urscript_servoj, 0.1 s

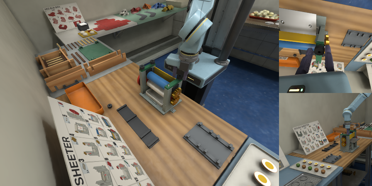R joints -35 19 -5 118 -11 50 -5, 414 213 197, -1 -1 -100, -35 94 0, 34. Torso joints 539. Base. Camera 815 449 539, -41 -58 -70, -78 62 -6
servoj([-0.6158, 0.3321, -0.0886, 2.0672, -0.1933, 0.8787, -0.0859])
rq_move(134)
set_torso([0.539])
set_base([0.000, 0.000, 0.0000])

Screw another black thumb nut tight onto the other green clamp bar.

servoj([-0.5277, 0.3169, 0.0205, 2.0903, -0.2473, 0.8643, -0.4861])
